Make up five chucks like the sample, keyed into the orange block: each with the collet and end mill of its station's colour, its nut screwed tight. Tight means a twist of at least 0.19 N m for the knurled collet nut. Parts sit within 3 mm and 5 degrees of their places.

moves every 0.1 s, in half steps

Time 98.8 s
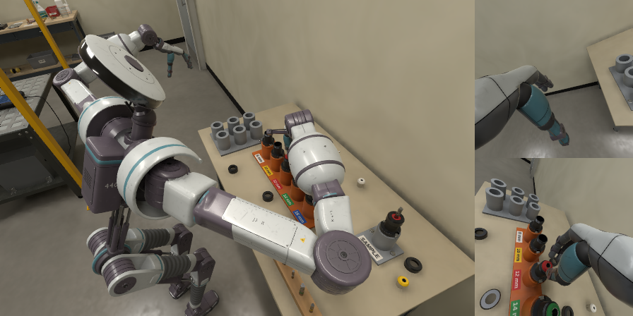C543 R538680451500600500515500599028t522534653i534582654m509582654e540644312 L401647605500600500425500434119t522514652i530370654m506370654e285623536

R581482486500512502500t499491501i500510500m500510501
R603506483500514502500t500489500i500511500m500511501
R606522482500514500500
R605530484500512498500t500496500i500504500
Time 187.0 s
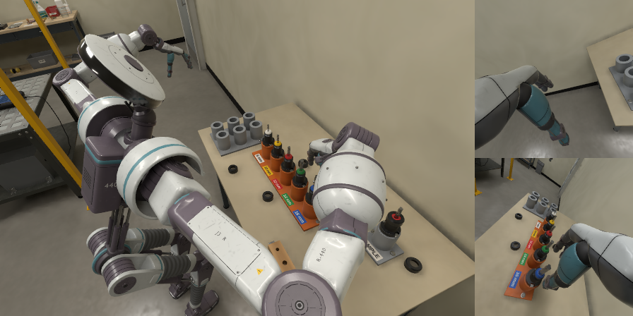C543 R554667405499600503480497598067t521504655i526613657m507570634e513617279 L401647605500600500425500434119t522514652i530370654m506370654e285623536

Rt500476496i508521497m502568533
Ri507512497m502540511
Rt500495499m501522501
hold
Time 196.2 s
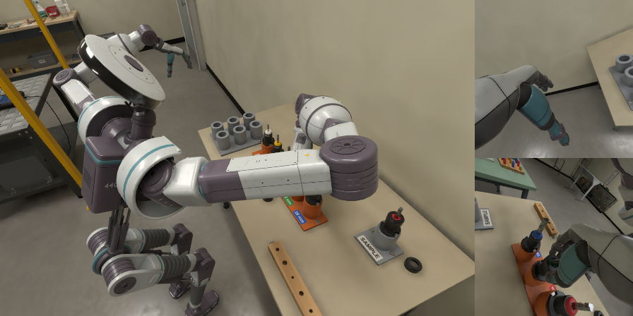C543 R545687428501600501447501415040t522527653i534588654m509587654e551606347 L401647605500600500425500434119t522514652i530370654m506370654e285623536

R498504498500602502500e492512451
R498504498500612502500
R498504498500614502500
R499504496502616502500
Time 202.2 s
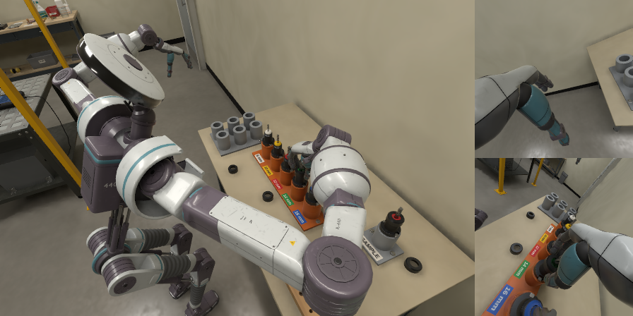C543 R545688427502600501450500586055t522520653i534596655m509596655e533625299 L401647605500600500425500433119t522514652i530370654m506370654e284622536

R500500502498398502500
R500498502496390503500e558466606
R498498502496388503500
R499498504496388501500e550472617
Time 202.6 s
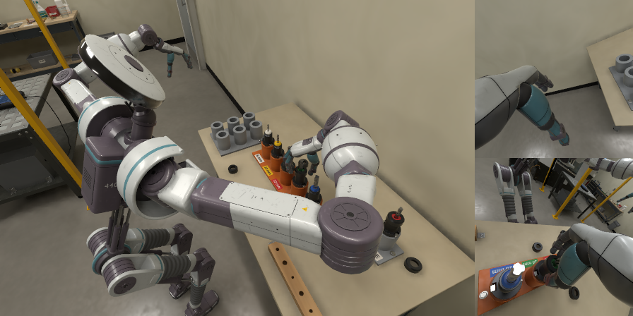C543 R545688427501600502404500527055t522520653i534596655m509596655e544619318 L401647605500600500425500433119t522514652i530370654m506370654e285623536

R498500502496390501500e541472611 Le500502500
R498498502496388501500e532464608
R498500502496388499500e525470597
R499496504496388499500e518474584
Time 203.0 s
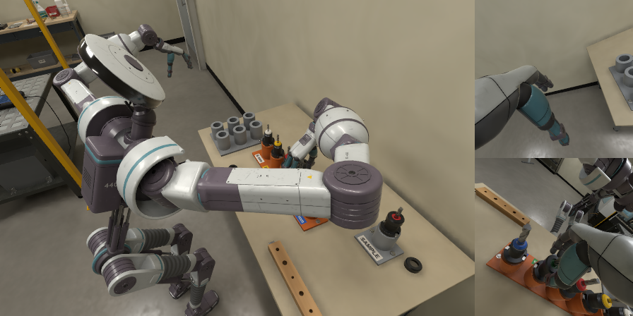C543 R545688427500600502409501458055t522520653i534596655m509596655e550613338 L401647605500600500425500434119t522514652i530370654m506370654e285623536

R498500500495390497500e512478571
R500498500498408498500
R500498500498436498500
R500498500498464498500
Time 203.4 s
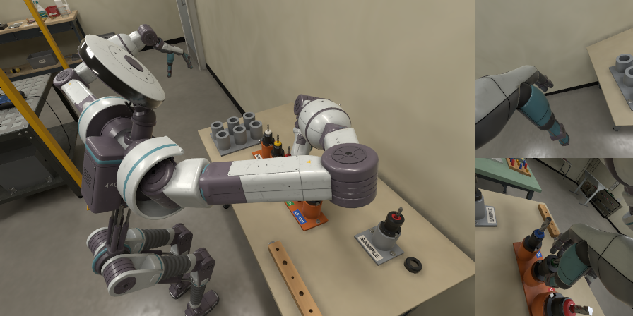C543 R545688427499600501462501407055t522520653i534596655m509596655e552611347 L401647605500600500425500434119t522514652i530370654m506370654e285624536

hold
R500500500498496498500
hold
Rm500499500
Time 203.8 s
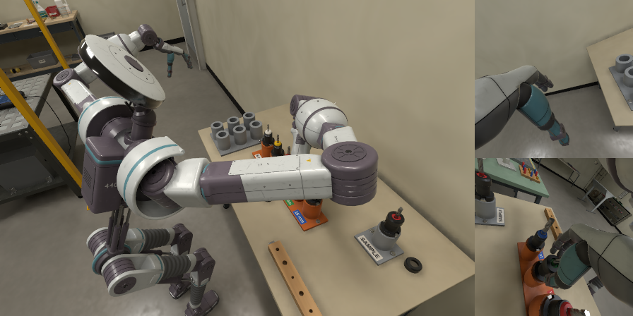C543 R545688427500600500469500405055t522520653i534596655m509596655e552611348 L401647605500600500425500434119t522514652i530370654m506370654e285624536

R500500500500502500500t500504500i500496500m500496500
R500500500500504500500t500505500i500495500m500494500
R500500502500504500500i500495500m500494500
R500500502500504500500t500499500i500495500m500494500
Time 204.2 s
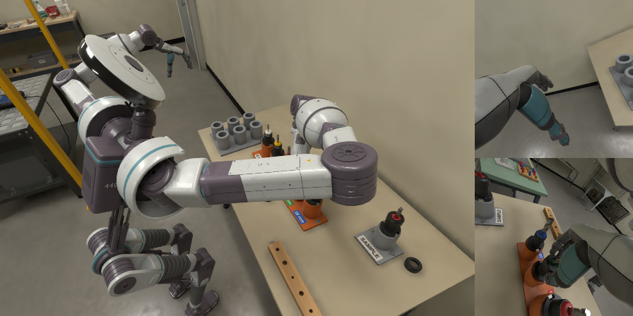C543 R545688428500600500467500406047t522524653i534591655m509590655e552611348 L401647605500600500425500434119t522514652i530370654m506370654e285623536

R498502500500506500500i500495500m500494500
R498502500500506500500t499500500i500499500m500499500
R500502502500508500500t501513498i499495499m500495498
R500500502500510500500t502526495i498489497m500490496
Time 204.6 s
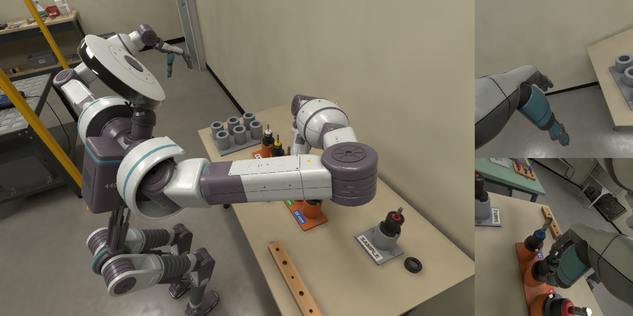C543 R545688428500600500462500407043t521524653i534589655m509588655e552611348 L401647605500600500425500434119t522514652i530370654m506370654e285623536

R500500502500520500500t503532492i498485496m499485494e499496492
R500500500500534500500t503530492
R500500500502560500500t503531492i498483496m499484495e496504476
R500500500502588500500m500484495
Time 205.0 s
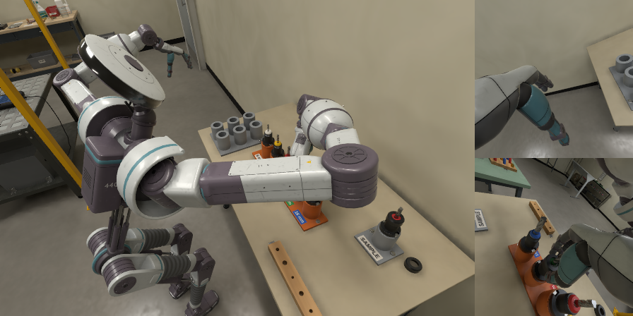C543 R545688428501600500440501420040t522527653i533588654m508586654e552611346 L401647605500600500425500433119t522514652i530370654m506370654e285623536

R500500500502606502500e487512435
R502500498502614502500
R500500498502614502500e474518407
R500500498502614502500
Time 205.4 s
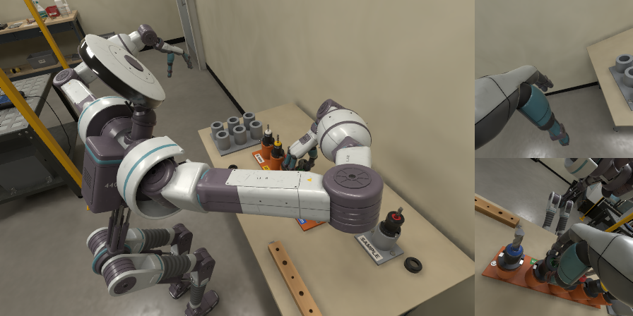C543 R545688428501600499401501487040t521526653i533587654m509586654e548614331 L401647605500600500425500434119t522514652i530370654m506370654e285623536

R500500498502614502500e459526391
R499500496502614502500
R499500496504610499500e445530390
R497500496504606499500
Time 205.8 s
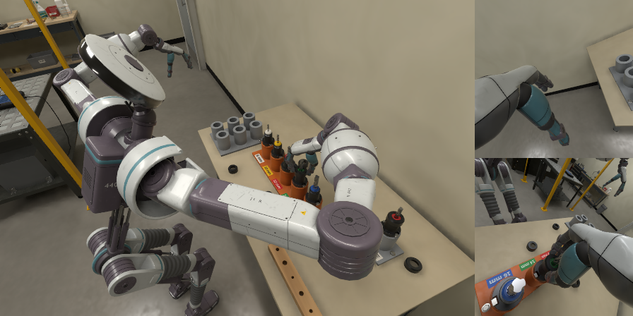C543 R545688428500600498423501563040t521526653i533587654m509586654e539620309 L401647605500600500425500434119t522514652i530370654m506370654e285623536

R497500496504598499500
R497500496504588499500
R496500499504580497500
R496500499502576498500
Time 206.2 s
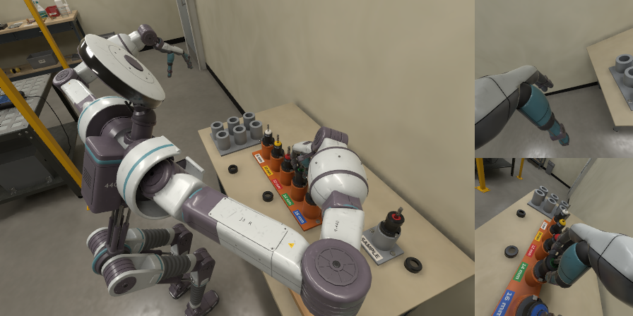C543 R546688428500600499478501597040t520526653i533587654m509586654e530626294 L401647605500600500425500434119t522514652i530370654m506370654e285623536

R496500499502572500500
R496500499502570498500
R496500499502570498500
R496500499500572498500
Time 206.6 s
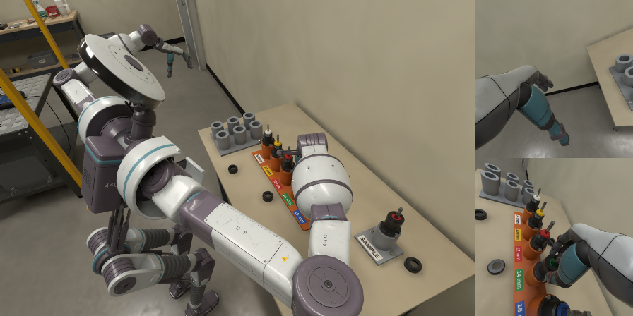C543 R546688428499600500529500596040t520526653i533587654m509586654e525629289 L401647605500600500425500434119t522514652i530370654m506370654e285623536

R496500499500574498500
R496498501501574496500
R494498501500578498500
R494498503500584498500
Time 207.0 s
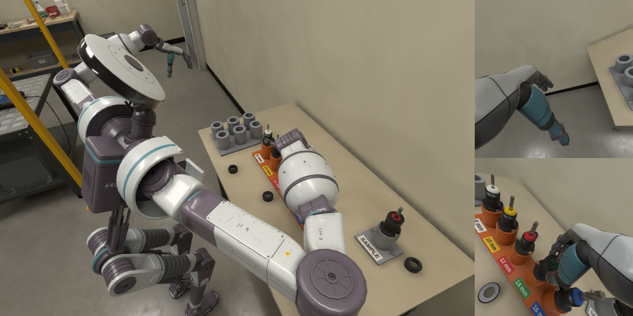C543 R545688428499600501575500566040t520526653i533587655m509586655e529627293 L401647605500600500425500434119t522514652i530370654m506370654e285623536

R496500503500590498500
R494498503498594498500e567460606
R495498505496598499500e571448630
R497498505496602499500e564444641
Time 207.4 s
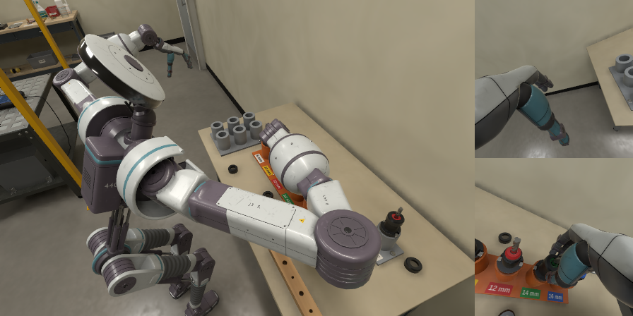C543 R545688427499600502600501505040t520526653i533587655m509586655e541620312 L401647605500600500425500434119t522514652i530370654m506370654e285623536

R497498505496608499500
R497498505496610499500e547476632
R497498507496604499500e532464618
R497498507496568501500
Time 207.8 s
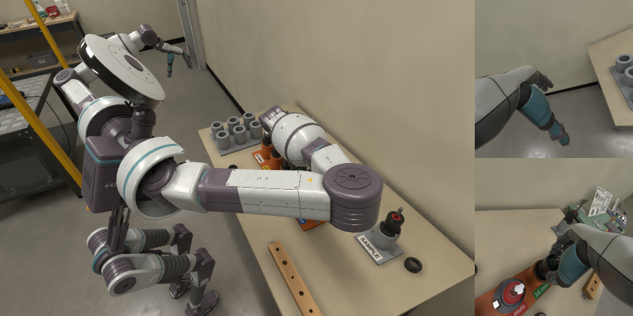C543 R545688427500600502580501440040t520526653i533587655m509586655e550613337 L401647605500600500425500434119t522514652i530370654m506370654e285623536

R497498505496526501500e506482535
R499498504
hold
Rt504524494i499487497m500488496
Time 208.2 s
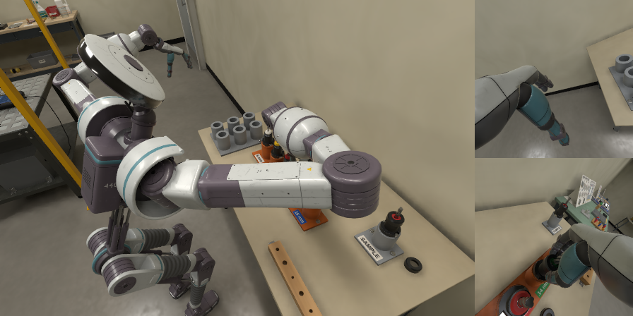C543 R545688427500600501566500425040t520527653i533588655m509587655e551611341 L401647605500600500425500434119t522514652i530370654m506370654e285623536

Rt501508499i500496499m500496499e499492506
R499498504500496500500t500499500i500501500m500501500e497482505
R499498504500494500500e496478503
R501498504500492500500t500499500e496482503
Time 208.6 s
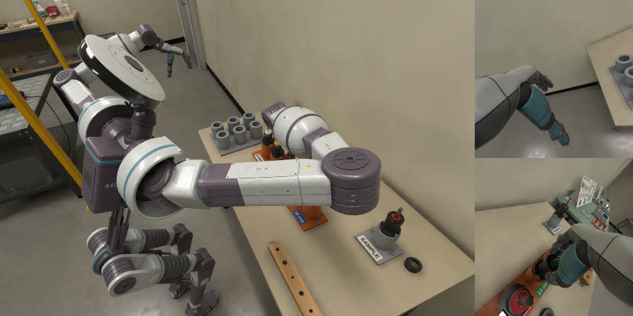C543 R545688428500600501567500426044t520525653i534590655m509589655e550609341 L401647605500600500425500434119t522514652i530370654m506370654e285623536

R500498502500490500500t500499500i499500500m500499500e496488501
R500500502500484500500t500497500i500502500m500502500
R498500502500470500500t500494500i500506500m500507500
R498500502500454498500t501495500i500507500m500508499
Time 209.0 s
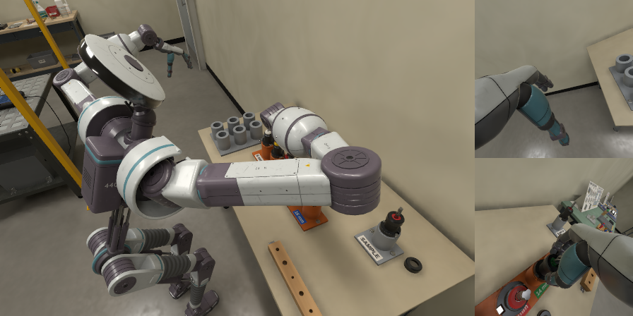C543 R545688428500600500576500435050t520522653i534593655m509592655e549607339 L401647605500600500425500433119t522514652i530370654m506370654e285623536

R500500500500428500500i500504500
R502500498500404500500t501500500i500500499m500501500
R501498494502396500500i500498500
R499498494502396500500i500499500e444550361
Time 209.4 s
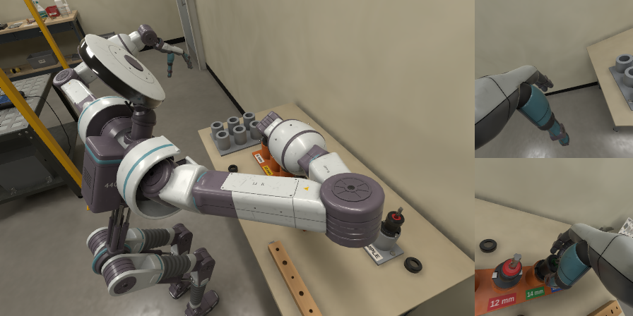C543 R545688428500600499600500491056t521520653i533596654m509597655e544613321 L401647605500600500425500434119t522514652i530370654m506370654e285623536

R499498496502400500500
R500500500504404499500
R502500500504410499500
R502500498504416501500
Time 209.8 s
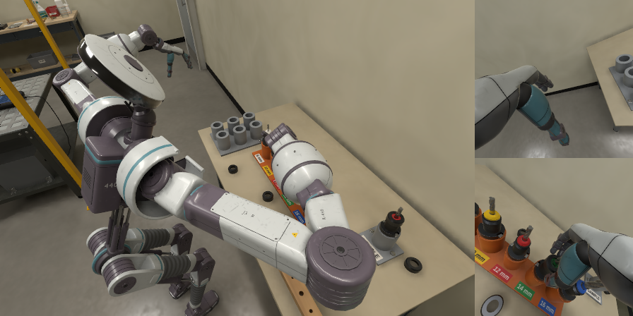C543 R545688428501600498582500557056t521520653i533596655m509596655e532624298 L401647605500600500425500434119t522514652i530370654m506370654e285623536

R504500497504420501500
R502500498504424501500
R502500500502428502500
R502500500502428502500
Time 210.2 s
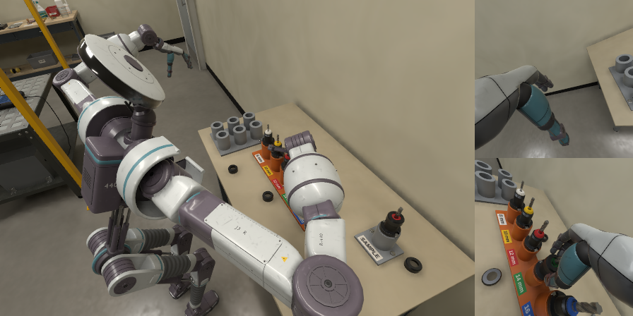C543 R545688428501600499540500592056t521520653i533596655m509596655e526629289 L401647605500600500425500434119t522514652i530370654m506370654e285623536

R502500500500428502500
R502500500500428502500
R500500502500428502500
R500500502500426502500
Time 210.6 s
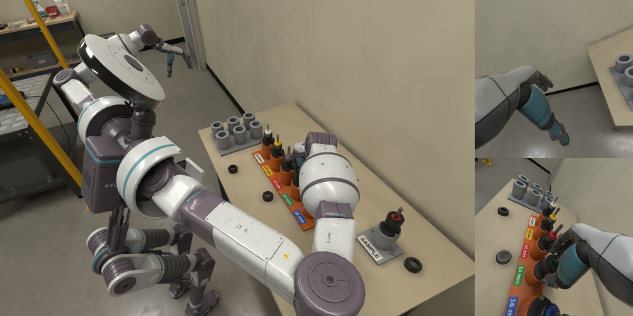C543 R545688428502600500489500599056t521520653i533596655m509596655e528628292 L401647605500600500425500434119t522514652i530370654m506370654e285623536

R500502500498420502500
R500500502498416502500e543476562
R500500502498408502500
R500500502498396502500e556468594
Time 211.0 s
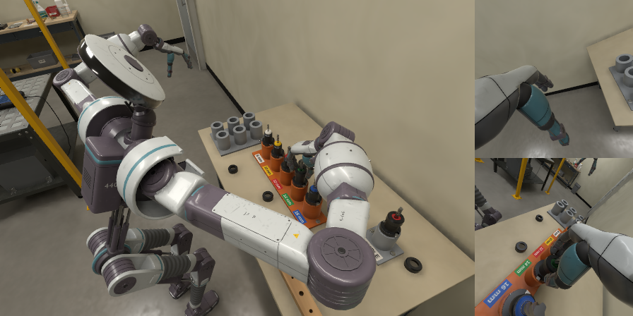C543 R545688428502600501435500576056t521520653i533596655m509596655e536624303 L401647605500600500425500434119t522514652i530370654m506370654e285623536

R498500502496390503500
R501500504496388501500e556474616
R498500502496388501500e547474612
R498500502496388501500e539468609
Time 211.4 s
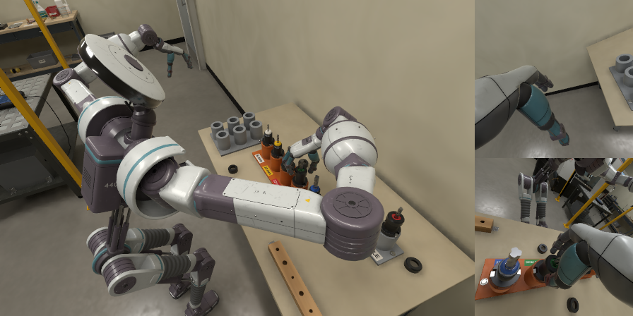C543 R545688428501600502400501506056t521520653i533596655m509596655e546619324 L401647605500600500425500433119t522514652i530370654m506370654e285623536

R498500502496388501500e532470604
R500498502496388499500e524470595
R500498502496388499500
R498500500495388497500e513486565
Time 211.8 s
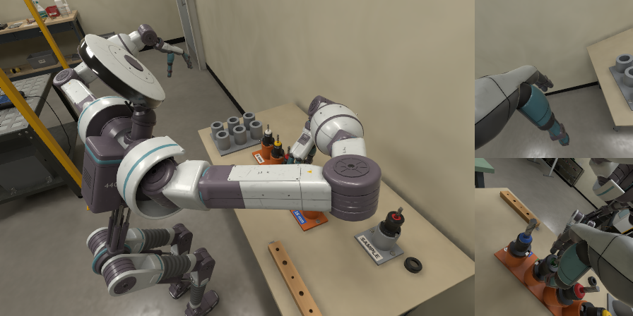C543 R545688428500600502427501432056t521520653i533596655m509596655e551614342 L401647605500600500425500433119t522514652i530370654m506370654e285623536

R498498500496408499500
R498498500498438498500
R500500500498468498500e501490516
R500500500498488498500
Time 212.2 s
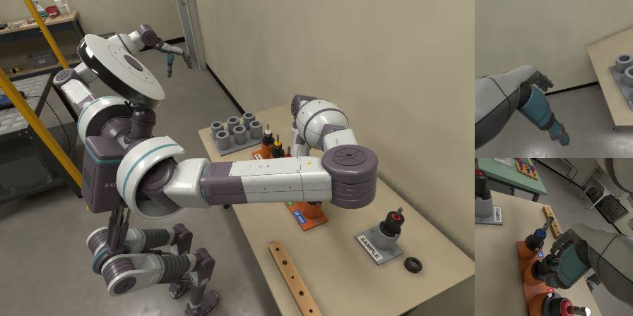C543 R545688428500600501467501406056t521520653i533596655m509596655e552612348 L401647605500600500425500434119t522514652i530370654m506370654e285624536

hold
hold
Ri500499500m500499500
R502502498500504500500t500504500i500496500m500495500
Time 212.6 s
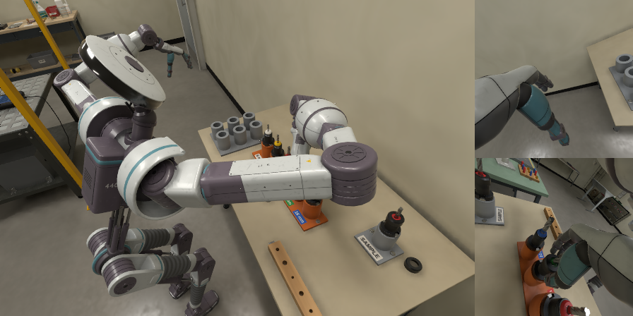C543 R545688428500600500468500405055t521520653i533596655m509596655e552612348 L401647605500600500425500434119t522514652i530370654m506370654e285624537

Rt500505500i500495500m500494500
R500502500500504500500i500495500m501494500
R498500500500506500500t500504500i500495500m501494500
R500500500500506500500t500499500i500495500m500494500
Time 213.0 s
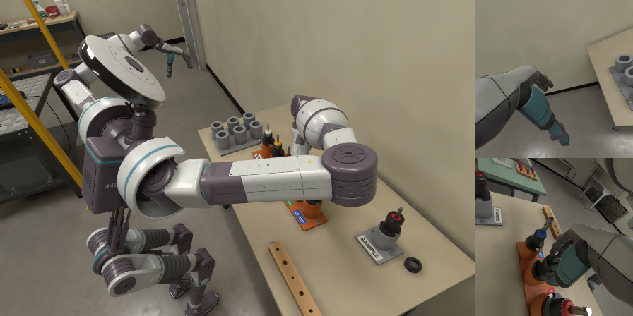C543 R545688428500600500465500407045t521524653i533590655m509589655e552612348 L401647605500600500425500434119t522514652i530370654m506370654e285624537

R500500500500508500500t500501500i500499500m500499500
R500502500500514500500t501512498i499495499m499495498
R500502502500526500500t502525495i499490498m499490496
R500502500500542500500t503532491i499485496m499485494
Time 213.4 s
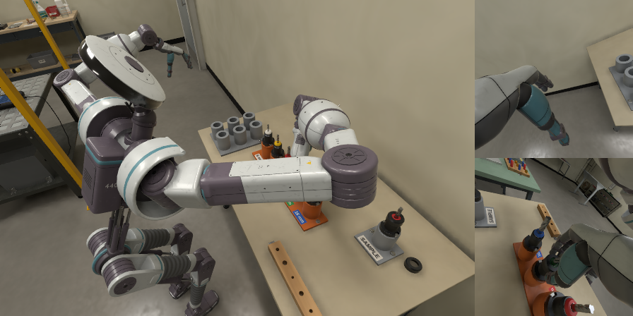C543 R545688428500600500454500411042t521526653i533588655m509587655e552613347 L401647605500600500425500434119t522514652i530370654m506370654e285624537

R500500500500570500500t503531492e495504470
R500500498502598500500t504532491i498483496m500485495
R502500498502612500500e483512426
R501500496502614502500 Le500496500
